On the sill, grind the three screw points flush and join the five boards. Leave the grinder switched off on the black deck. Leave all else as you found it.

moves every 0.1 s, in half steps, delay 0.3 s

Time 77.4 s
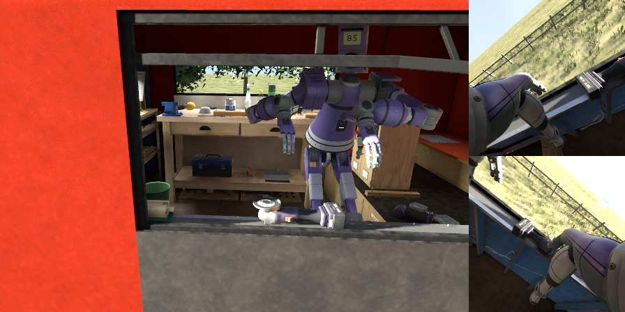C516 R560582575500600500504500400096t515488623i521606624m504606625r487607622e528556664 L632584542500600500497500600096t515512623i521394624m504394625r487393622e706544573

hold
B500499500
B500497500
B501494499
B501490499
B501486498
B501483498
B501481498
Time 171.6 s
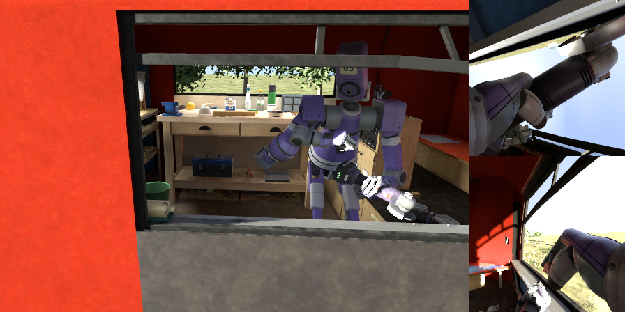C516 R620571540584554507543443430000t521544580i518548625m506543574r490540566e540602607 L645600534513413452558468575000t519459617i523432622m504470596r492470595e710630621

hold
hold
hold
hold
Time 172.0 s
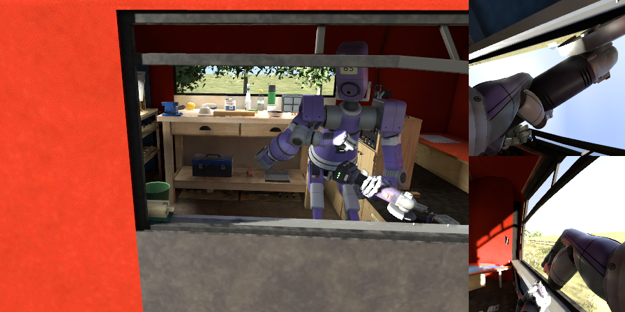C516 R620571540584554507543443430000t521544580i518548625m506543574r490540566e540602607 L645600534513413452558468575000t519459617i523432622m504470596r492470595e710630621

hold
hold
hold
hold
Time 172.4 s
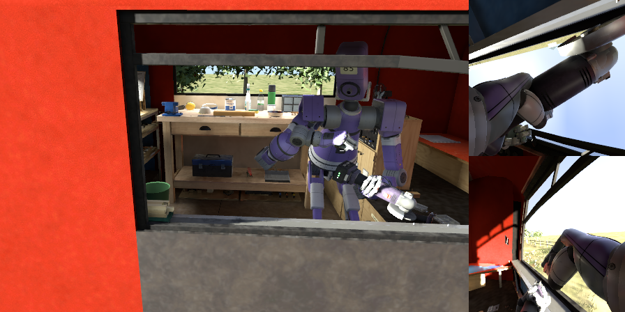C516 R620571540584554507543443430000t521544580i518548625m506543574r490540566e540602607 L645600534513413452558468575000t519459617i523432622m504470596r492470595e710630621

hold
L501490498
L502496494
L505504493504498500500
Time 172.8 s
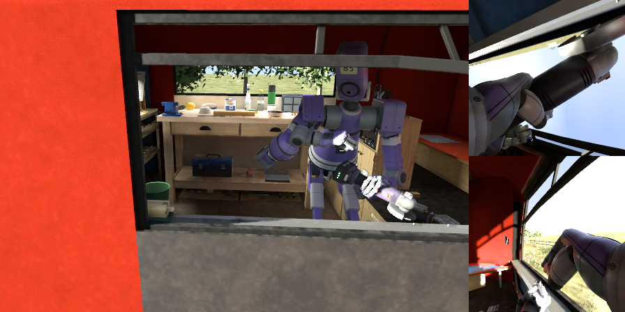C516 R620571541584554507543443430000t521544580i518548625m506543574r490540566e540602607 L645600534513413452558468575000t519459617i523432622m504470596r492470595e710630621

L507510492
L506508491
L502502494
L501498498
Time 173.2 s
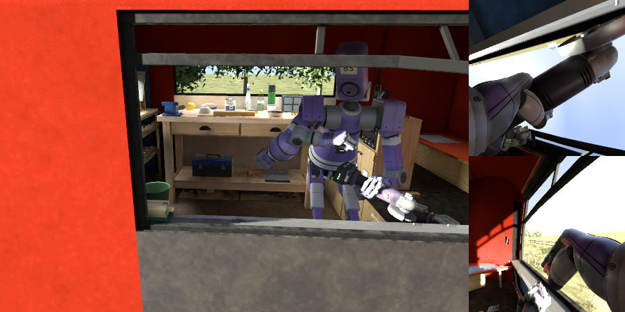C516 R619571540584554507543443430000t521544580i518548625m506543574r490540566e540602607 L646601534513413452558467575000t519459617i523432622m504470596r492470595e710630621

hold
L501492498
L501492498
L500492500
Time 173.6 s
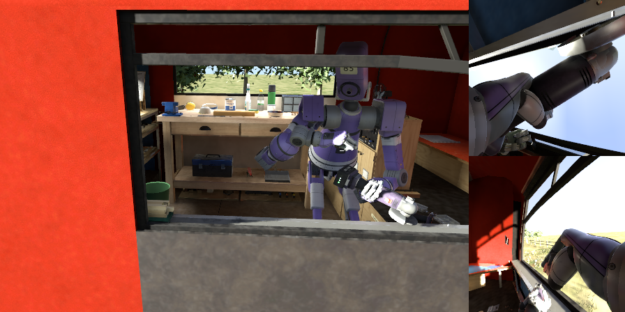C516 R619571540584554507543443430000t521544580i518548625m506543574r490540566e540602607 L646605533513413452557467575000t519459617i523432622m504470596r492470595e710630620

L498492499
L498492499
L500492500
L500494500506500502500
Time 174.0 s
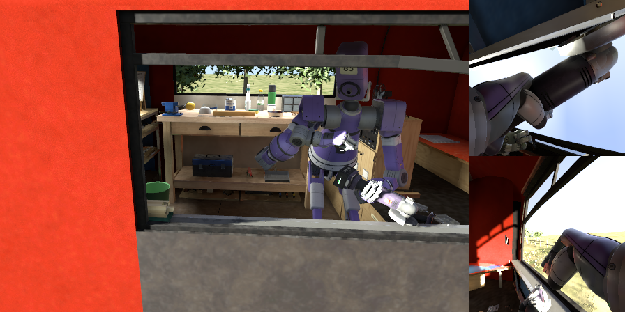C516 R620571540584554507543443430000t521544580i518548625m506543574r490540566e540602607 L646605533513413452557467575000t519459617i523432622m504470596r492470595e710630620

hold
L499492497
L499492497
L498494499
